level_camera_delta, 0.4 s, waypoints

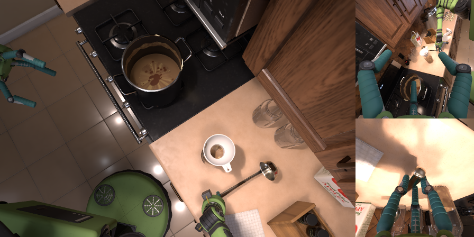R 148 1149 -58, 17 96 24, -98 16 7, 28. L -301 602 225, 91 26 -31, -35 11 -93, 102. Camera 1203, 0 97 22, 100 0 0

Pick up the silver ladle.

R517393528549527522490 L499500500
